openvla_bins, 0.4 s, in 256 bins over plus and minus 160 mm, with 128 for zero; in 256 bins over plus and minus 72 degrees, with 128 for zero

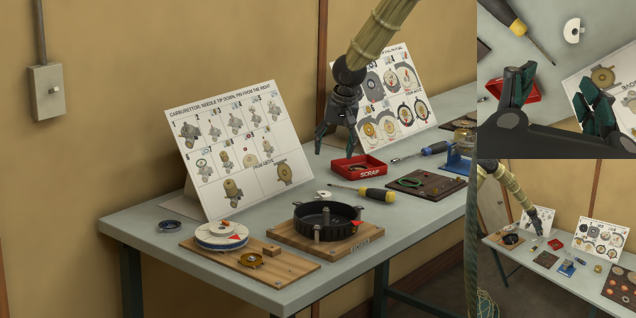R 253 -30 2119, -11 83 55, -99 -14 2, 72. Camera 809, -1 -94 -34

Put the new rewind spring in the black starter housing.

100 138 94 128 141 139 172
